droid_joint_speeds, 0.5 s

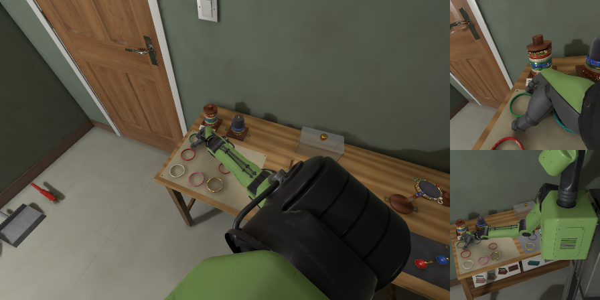R joints 14 23 59 -20 87, 616 -397 12, 66 31 -69, 42 -91 0, 51, tips 16 1 125, 15 92 126, 7 44 74, -10 41 65. Torso joints 771. Base. Head -46 54. Camera 100 -53 735, 41 -43 -80, -72 -69 0

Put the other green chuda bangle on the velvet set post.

[0.00, 0.00, 0.00, 0.00, 0.00, 0.72, 0.001, 0.011, 0.000, 0.001, -0.015, 0.000, 0.000, 0.000, -0.011, 0.000, 0.000, -0.007, 0.000, 0.000, 0.000, 0.000, 0.00, 0.00]
